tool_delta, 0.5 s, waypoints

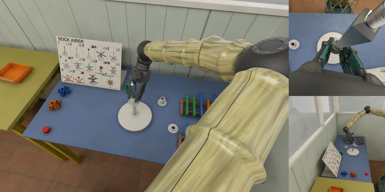R -41 625 461, -24 87 -44, -87 1 50, 28. Camera 1552, 1 80 59, 100 -1 0

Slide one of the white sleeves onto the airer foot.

R456500577500501500472
